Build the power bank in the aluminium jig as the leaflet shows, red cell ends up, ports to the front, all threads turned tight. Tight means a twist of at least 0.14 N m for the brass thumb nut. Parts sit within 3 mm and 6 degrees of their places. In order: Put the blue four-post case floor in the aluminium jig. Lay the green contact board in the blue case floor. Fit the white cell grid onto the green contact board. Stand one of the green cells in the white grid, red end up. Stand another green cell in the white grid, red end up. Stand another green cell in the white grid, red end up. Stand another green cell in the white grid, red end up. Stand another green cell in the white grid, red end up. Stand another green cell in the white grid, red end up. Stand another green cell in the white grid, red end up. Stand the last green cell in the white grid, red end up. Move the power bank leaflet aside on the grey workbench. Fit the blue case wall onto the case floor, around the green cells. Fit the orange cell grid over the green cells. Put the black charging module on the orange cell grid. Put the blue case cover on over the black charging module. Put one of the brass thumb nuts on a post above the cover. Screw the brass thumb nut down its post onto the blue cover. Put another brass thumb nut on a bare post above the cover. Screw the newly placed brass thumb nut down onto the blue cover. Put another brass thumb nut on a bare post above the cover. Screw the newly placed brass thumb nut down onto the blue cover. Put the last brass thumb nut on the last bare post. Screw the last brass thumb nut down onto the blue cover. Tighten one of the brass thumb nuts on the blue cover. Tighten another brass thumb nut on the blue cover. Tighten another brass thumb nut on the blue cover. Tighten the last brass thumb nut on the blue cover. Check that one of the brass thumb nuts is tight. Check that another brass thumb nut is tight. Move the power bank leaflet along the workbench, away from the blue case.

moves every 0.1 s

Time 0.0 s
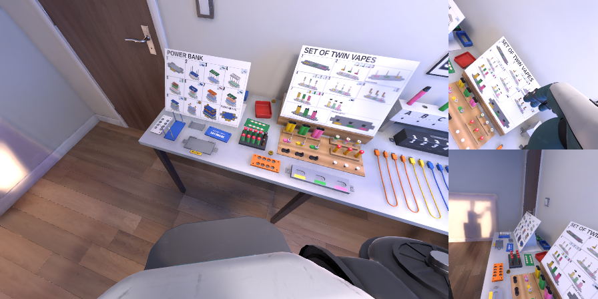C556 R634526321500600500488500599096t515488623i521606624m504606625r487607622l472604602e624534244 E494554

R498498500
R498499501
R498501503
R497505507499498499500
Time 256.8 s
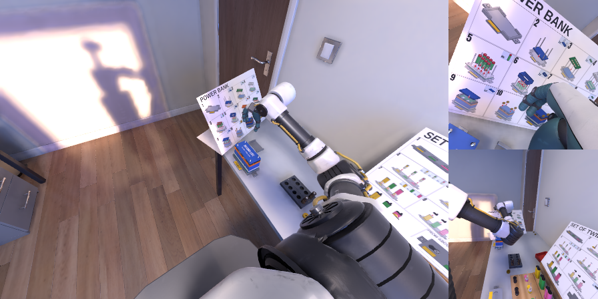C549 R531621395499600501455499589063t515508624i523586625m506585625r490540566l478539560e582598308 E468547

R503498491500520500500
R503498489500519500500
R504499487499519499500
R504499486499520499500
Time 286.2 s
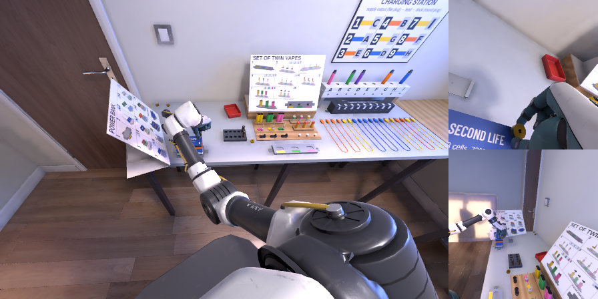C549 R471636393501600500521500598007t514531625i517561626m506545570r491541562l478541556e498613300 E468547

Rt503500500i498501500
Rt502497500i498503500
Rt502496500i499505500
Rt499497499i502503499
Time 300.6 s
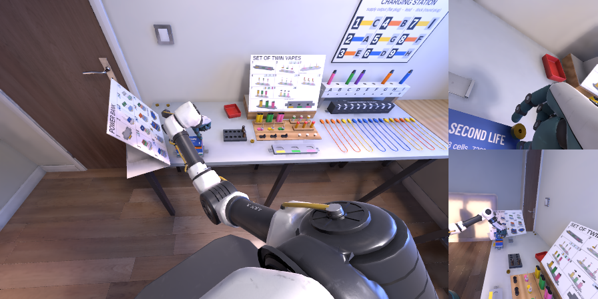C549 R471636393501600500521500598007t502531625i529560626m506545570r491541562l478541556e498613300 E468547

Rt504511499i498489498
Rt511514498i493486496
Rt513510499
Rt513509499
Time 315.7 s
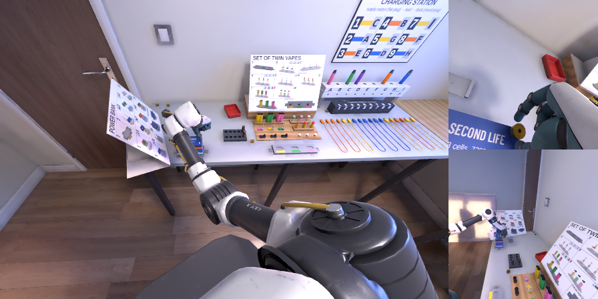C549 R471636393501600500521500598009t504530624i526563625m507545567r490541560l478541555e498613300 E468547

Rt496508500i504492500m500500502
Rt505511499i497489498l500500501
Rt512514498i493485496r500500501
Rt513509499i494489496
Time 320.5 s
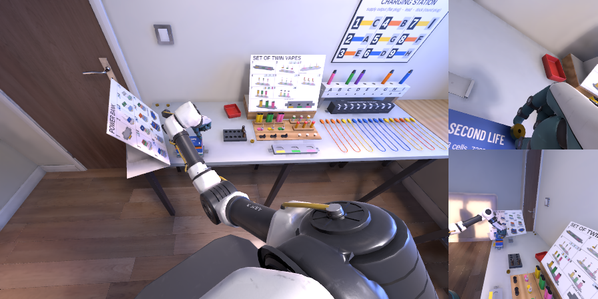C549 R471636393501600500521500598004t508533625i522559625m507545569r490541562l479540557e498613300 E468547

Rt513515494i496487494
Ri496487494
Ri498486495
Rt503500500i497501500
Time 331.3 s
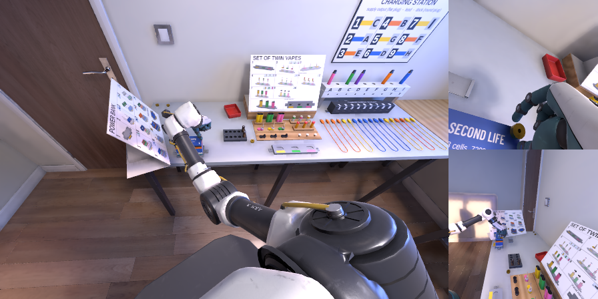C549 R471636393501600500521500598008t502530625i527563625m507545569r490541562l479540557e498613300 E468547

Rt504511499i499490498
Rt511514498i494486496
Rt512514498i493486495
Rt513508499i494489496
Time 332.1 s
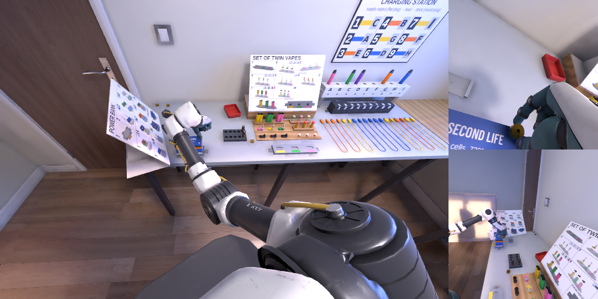C549 R472636393501600500521500598003t507534625i523559625m507545569r490541562l479540557e498613300 E468547

Rt513513495i496487494
Rt512514495i496486495
hold
Rt510516495i500486495
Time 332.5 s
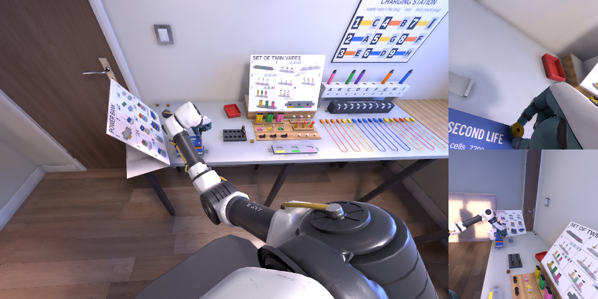C549 R472636393501600500521500598005t512532625i516560625m507545569r490541562l479540557e498613300 E468547

Rt505497500i499503500
Rt504495500i499506500
Rt502495500
Rt495498500i505503500
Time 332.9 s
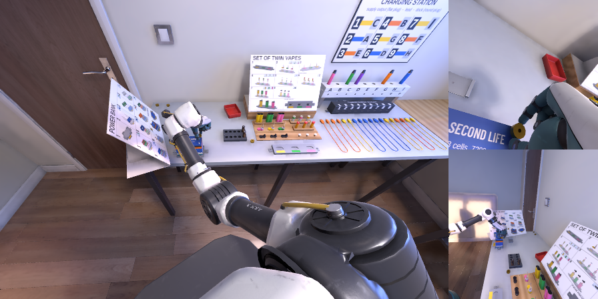C549 R471636393501600500521500598013t515527625i515566625m507545569r490541562l479540557e498613300 E468547

Rt488502500i511498500
Rt486506500i513494500
Rt490508499i509493499
Rt499510499i501491498
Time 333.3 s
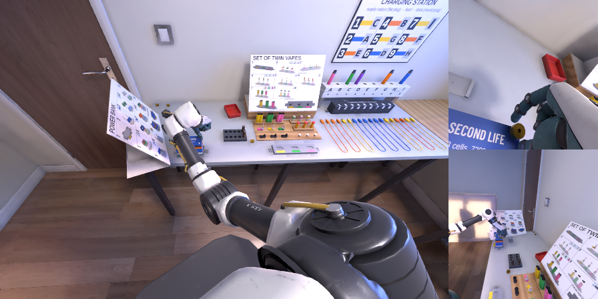C549 R471636393501600500521500598004t500533624i529560625m507545569r490541562l479540557e498613300 E468547

Rt508513499i495487497
Rt512514498i493485496
Rt513509499i494489496
hold
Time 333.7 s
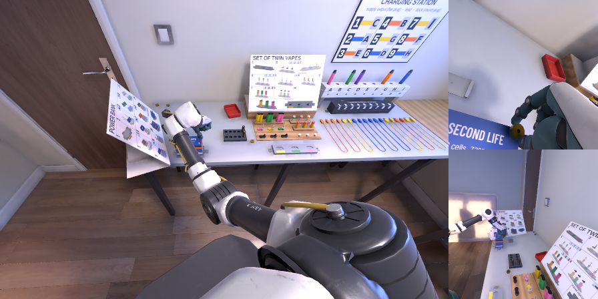C549 R471636393501600500521500598000t504537625i525558625m507545569r490541562l479540557e498613300 E468547

R499499498t513509498i495489495
Rt513510497i495489495
Rt513511496
Rt513513495i496487494
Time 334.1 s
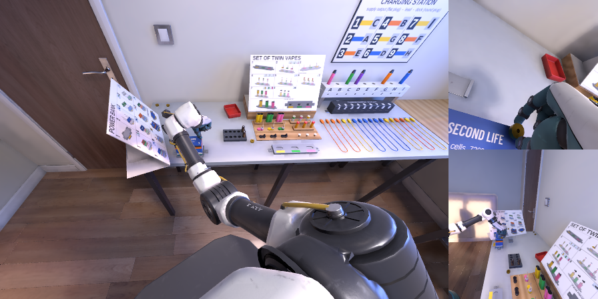C549 R472636393501600500521500598003t507534625i522560625m507545569r490541562l479540557e498613300 E468547

Ri496486494
Rt511515495i497486495
Rt511515495
Rt505498500i499502500
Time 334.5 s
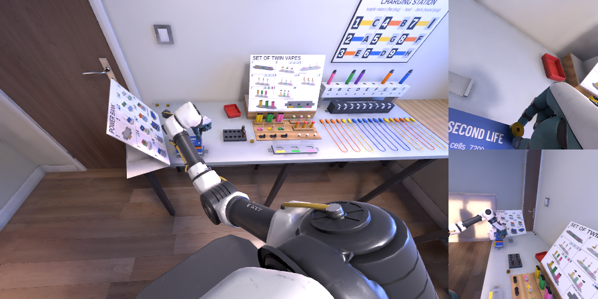C549 R472636393501600500521500598005t512533624i515561625m507545569r490541562l479540557e498613300 E468547

Rt504495500i499505500
Rt503495500i499505500
Rt498497500i503503500
R500498499t491501500i509500500
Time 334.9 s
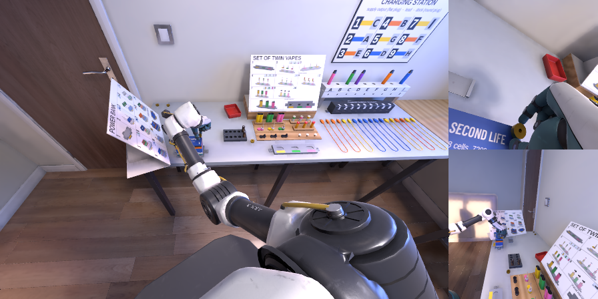C549 R471636393501600500521500598013t514527625i517566625m507545569r490541562l479540557e498613300 E468547

Rt486505500i513496500
Rt488507500i512494500
Rt496509500i505492499
Rt505512499i497489497
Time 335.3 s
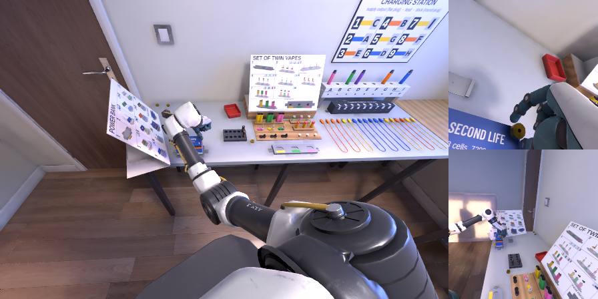C549 R471636393501600500521500598004t501534625i530560625m507545569r490541562l479540557e498613300 E468547

Rt511514498i493485496
Rt513509499i493488497
Rt513508499i494489496
Rt513509498
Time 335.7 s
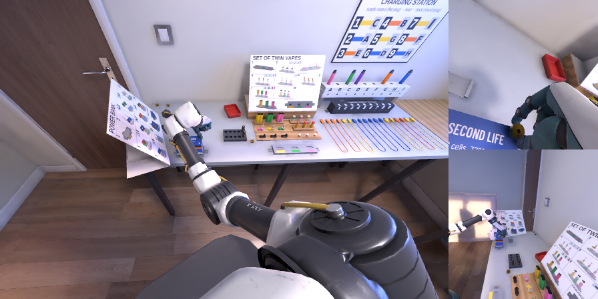C549 R471636393501600500521500598000t504536625i525558626m507545569r490541562l479540557e498613300 E468547

Rt512511497i495489495
Rt512512496i495488494
Rt512513495
Rt512513495i496487494
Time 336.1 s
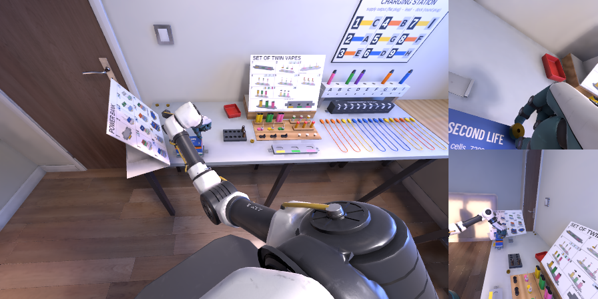C549 R472637393501600500521500598003t508534624i520560625m507545569r490541562l479540557e498613300 E468547

Rt512514495
Rt512515495
Rt506498500i498502500
Rt506496500i499504500
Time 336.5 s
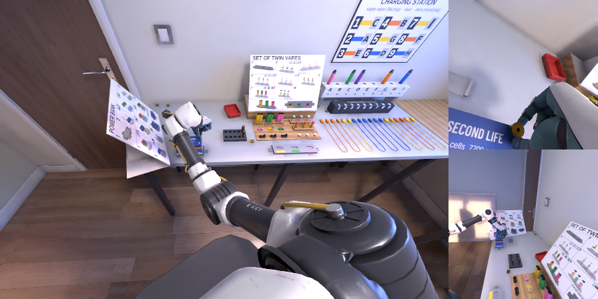C549 R472637393501600500521500598007t512531624i516562625m507545569r490541562l479540557e498613300 E468547

Rt505495500i499506500
Rt501496500i501504500
Rt493499500i506501500
Rt487503500i511497500
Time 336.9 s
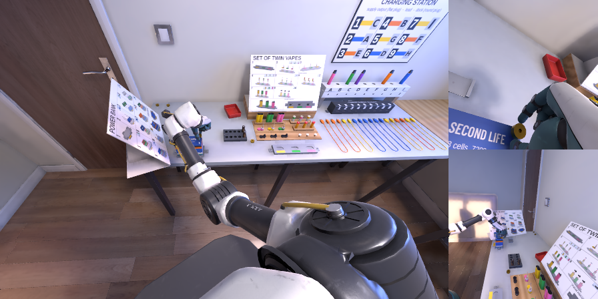C549 R471636393501600500521500598013t511527624i519566625m507545569r490541562l479540557e498613300 E468547

Rt486507500i513493500
Rt492508500i508492500
Rt501511500i500490499
Rt509514498i494487496
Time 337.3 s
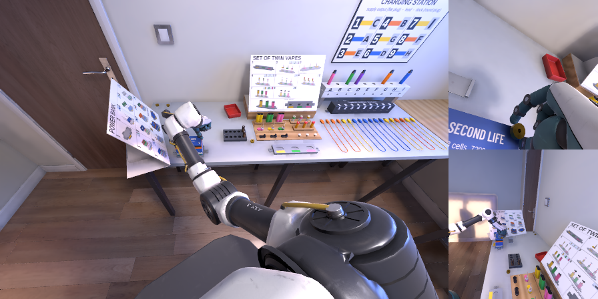C549 R471636393501600500521500598001t501535625i529558625m507545569r490541562l479540557e498613300 E468547

Rt512514498i493486495
Rt513509499i494489496
Rt513508499
Rt513509497i495489495
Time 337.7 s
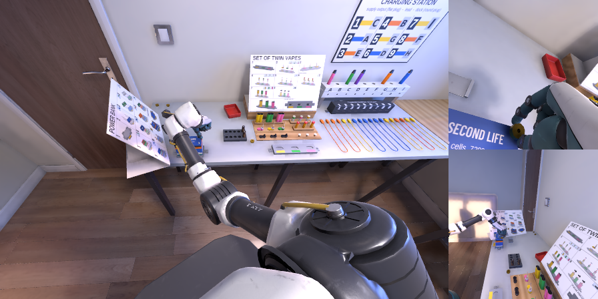C549 R471636393501600500521500598001t505536625i525558626m507545569r490541562l479540557e498613300 E468547

Rt513510497i495488495
Rt513512496i495488494
Rt513513495i495487494
Ri495487494
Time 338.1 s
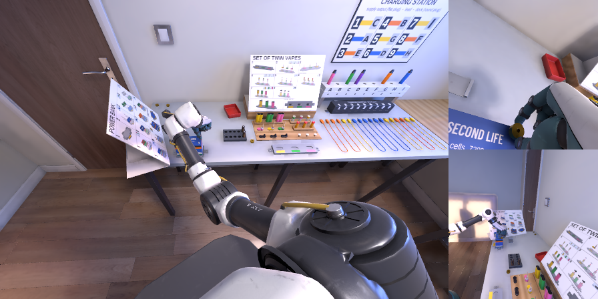C549 R472636393501600500521500598004t509533624i520560625m507545569r490541562l479540557e498613300 E468547

Rt512515495i497486495
hold
Rt505498500i499503500
Rt504495500i499506500
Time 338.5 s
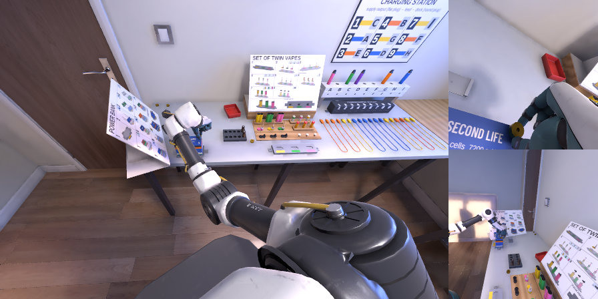C549 R472636393501600500521500598007t513531625i515562625m507545569r490541562l479540557e498613300 E468547

Rt503495500
Rt497497500i504503500
Rt490501500i510499500
Rt486505500i513495500
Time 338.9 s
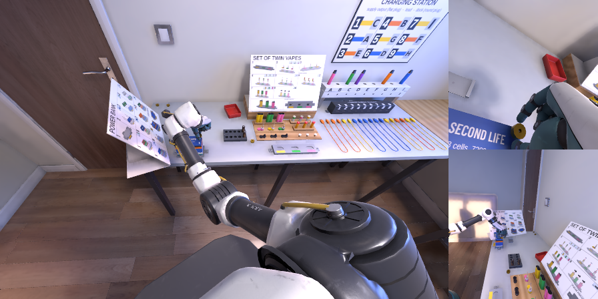C549 R471636393501600500521500598012t508528625i522565625m507545569r490541562l479540557e498613300 E468547

Rt489508500i510493500
Rt497510499i503491499
Rt506513499i496488497
Rt512514498i493485496
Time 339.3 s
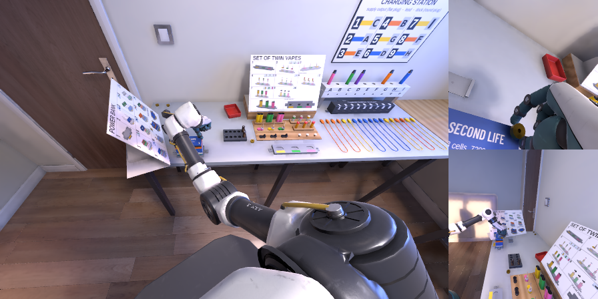C549 R471636393501600500521500598000t502537624i528557625m507545569r490541562l479540557e498613300 E468547

Rt513509499i494489496
Rt513508499
Rt513509498i495489495
Rt513510497
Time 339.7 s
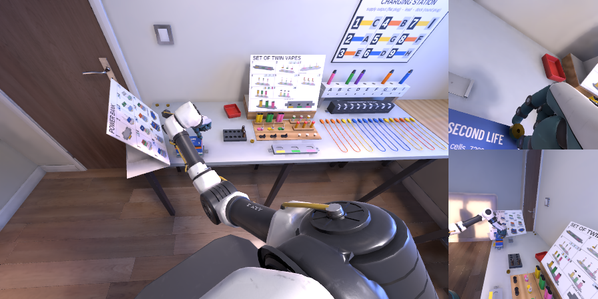C549 R471636393501600500521500598002t506535625i524559625m507545569r490541562l479540557e498613300 E468547

Rt513512496i495488495
Rt513513495i495487494
Ri495487494
Rt512514495
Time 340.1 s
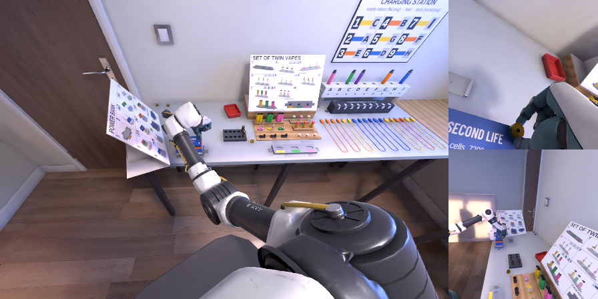C549 R472637393501600500521500598004t510533624i517560625m507545569r490541562l479540557e498613300 E468547

Rt511515495
Rt506498500i499502500
Rt505496500i499505500
Rt504495500i499506500
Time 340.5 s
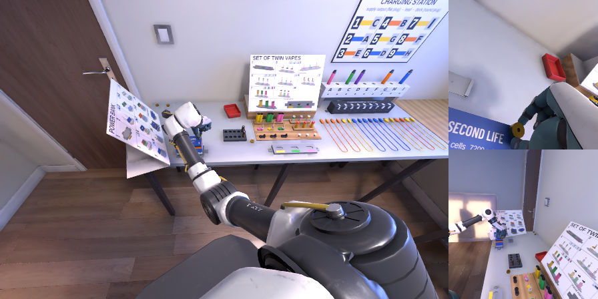C549 R471637393501600500521500598009t513530624i515563625m507545569r490541562l479540557e498613300 E468547

Rt500497500i502504500
Rt492500500i508500500
Rt486504500i512496500
Rt486507500i512493500
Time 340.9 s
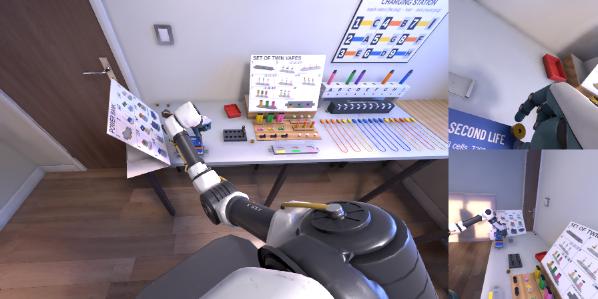C549 R471636393501600500521500598012t508528625i523565625m507545569r490541562l479540557e498613300 E468547

Rt493508500i506492500
Rt503511499i498489498
Rt511514498i493486496
Rt512514498i493486495
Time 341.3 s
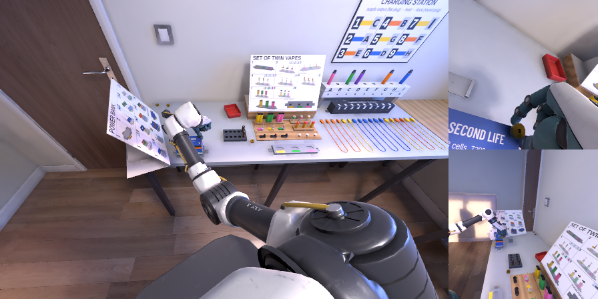C549 R471636393501600500521500598000t503538624i527557625m507545569r490541562l479540557e498613300 E468547

Rt513508499i495489496
Ri495489496
Rt514509497i495489495
Ri495488495
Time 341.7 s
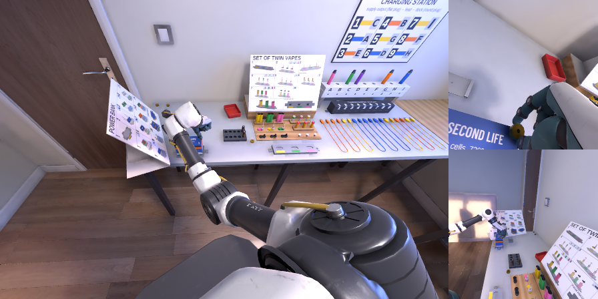C549 R471636393501600500521500598001t505535625i524559626m507545569r490541562l479540557e498613300 E468547

Rt513512496i495488494
Rt512513495
Rt512514495i496486494
hold
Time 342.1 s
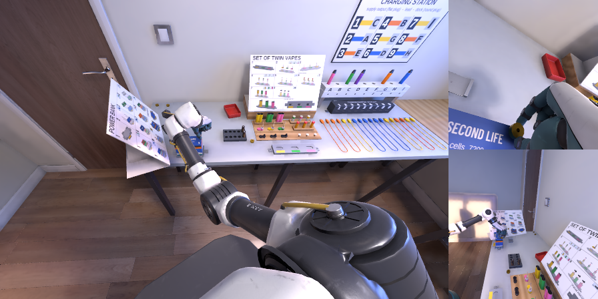C549 R472637393501600500521500598004t510533624i516560625m507545569r490541562l479540557e498613300 E468547

Rt511515495i500486495
Rt505497500i499504500
Rt505494500i499506500
Rt502495500i500506500
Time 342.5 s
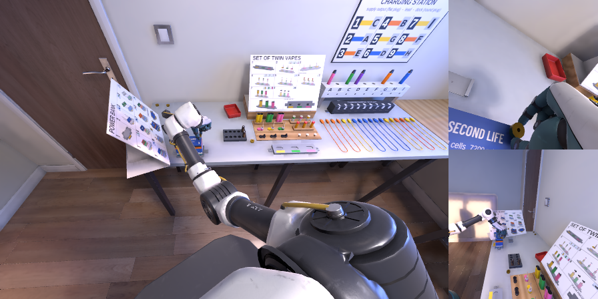C549 R471636393501600500521500598011t515528624i515564625m507545569r490541562l479540557e498613300 E468547

Rt496498500i505503500
Rt489502500i511498500
Rt486506500i513494500
Rt490508500i509492500
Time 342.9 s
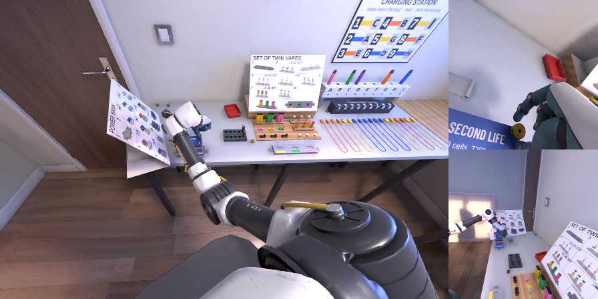C549 R471636393501600500521500598008t503531625i527562625m507545569r490541562l479540557e498613300 E468547

Rt499510500i502491499
Rt508513499i495487497
Rt512514498i493485495
Rt513509499i494489496
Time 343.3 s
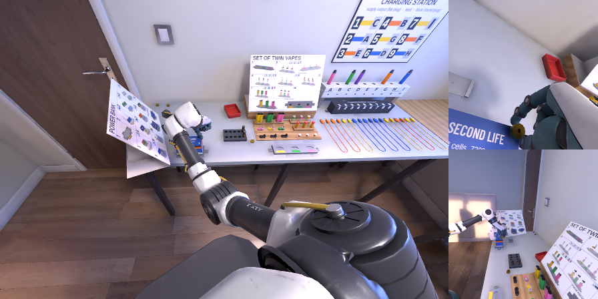C549 R471636393501600500521500598000t503538625i527557625m507545569r490541562l479540557e498613300 E468547

hold
Rt513509498i494489495
Rt513510497i494489495
Rt513511496
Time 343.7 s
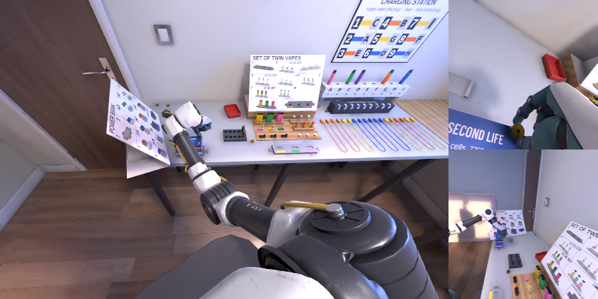C549 R471636393501600500521500598002t506535625i523559625m507545569r490541562l479540557e498613300 E468547

Rt513513495i495487494
hold
Rt512515495
Ri500486495
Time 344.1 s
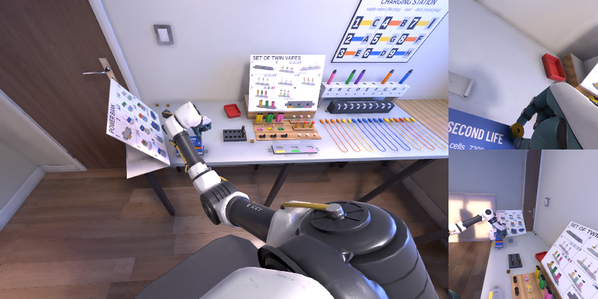C549 R472637393501600500521500598004t510533624i517560625m507545569r490541562l479540557e498613300 E468547

Rt506498500i498503500
Rt506495500i498506500
Rt505494500
Rt499497500i503503500
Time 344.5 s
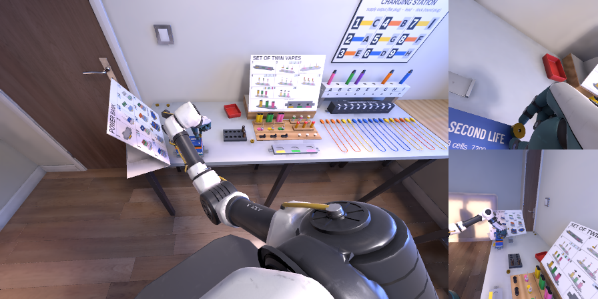C549 R471636393501600500521500598013t516528624i515565625m507545569r490541562l479540557e498613300 E468547

Rt491501500i509500500
Rt486505500i513496500
Rt487507500i511493500
Rt495509500i504492500
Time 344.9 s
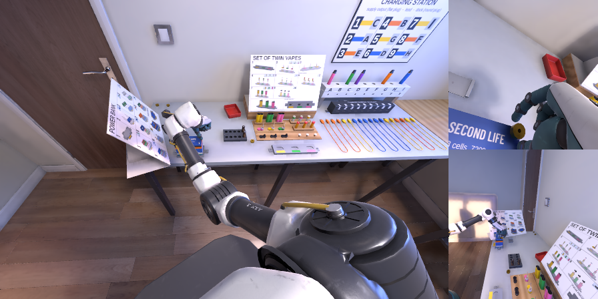C549 R471636393501600500521500598006t501532625i529561625m507545569r490541562l479540557e498613300 E468547

Rt505512499i497489498
Rt512515498i493486496
Rt514509499
Ri495489496
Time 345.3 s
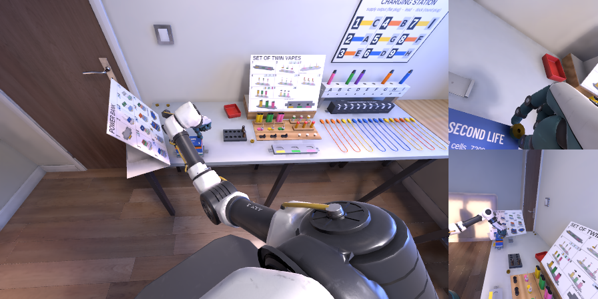C549 R471636393501600500521500598000t503537625i526558625m507545569r490541562l479540557e498613300 E468547

Rt513509498i495489495
Rt513510497
Rt513512496i495488494
Rt513513495i495488494
